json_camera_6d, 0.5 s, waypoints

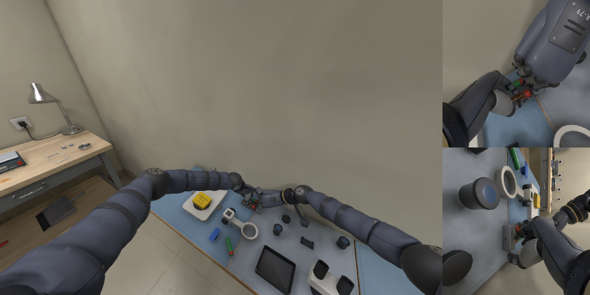R 215 279 741, -2 36 93, -99 12 -7, 21, tips 15 22 124, 14 73 125, 7 43 74, -10 40 66, -21 39 60. L 141 286 753, 9 93 36, -56 34 -75, 2, tips 15 -37 123, 16 -62 125, 7 -45 62, -10 -43 56, -22 -42 50. Camera 676, 0 -84 -55
{"right": {"position": [0.215, 0.279, 0.741], "rotation": [0.140, 0.925, -0.353, -0.990, 0.121, -0.073], "gripper": 0.021, "thumb": [0.015, 0.022, 0.124], "index": [0.014, 0.073, 0.125], "middle": [0.007, 0.043, 0.074], "ring": [-0.010, 0.040, 0.066], "little": [-0.021, 0.039, 0.060]}, "left": {"position": [0.141, 0.286, 0.753], "rotation": [0.821, 0.138, -0.555, -0.565, 0.345, -0.750], "gripper": 0.002, "thumb": [0.015, -0.037, 0.123], "index": [0.016, -0.062, 0.125], "middle": [0.007, -0.045, 0.062], "ring": [-0.010, -0.043, 0.056], "little": [-0.022, -0.042, 0.050]}}

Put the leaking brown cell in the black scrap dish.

{"right": {"position": [0.219, 0.293, 0.749], "rotation": [0.148, 0.914, -0.378, -0.989, 0.140, -0.051], "gripper": 0.023, "thumb": [0.015, 0.022, 0.124], "index": [0.019, 0.075, 0.127], "middle": [0.007, 0.043, 0.074], "ring": [-0.010, 0.040, 0.066], "little": [-0.021, 0.040, 0.059]}, "left": {"position": [0.141, 0.281, 0.753], "rotation": [0.820, 0.127, -0.558, -0.564, 0.346, -0.750], "gripper": 0.000, "thumb": [0.019, -0.068, 0.107], "index": [0.024, -0.023, 0.104], "middle": [0.007, -0.045, 0.062], "ring": [-0.011, -0.044, 0.055], "little": [-0.021, -0.041, 0.051]}}
